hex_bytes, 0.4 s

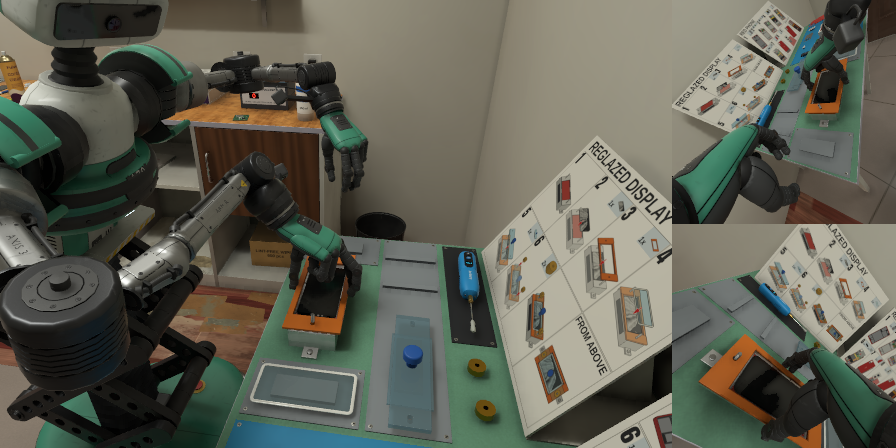R -20 469 596, 2 100 -9, 99 -4 -15, 85, tips 15 -2 125, 23 98 126, 7 98 125, -10 43 56, -22 41 51. L 12 392 848, 0 100 -1, -59 1 81, 42, tips 15 -18 124, 24 -75 125, 6 -76 125, -10 -40 66, -21 -39 60. Base. Camera 513, 0 51 86, 100 -1 0

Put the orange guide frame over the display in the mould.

7FE82681080080080043B8008008008008008008008008008008008008008008008008008008008008008E3800800800800800800800800800800800800800800800800800800
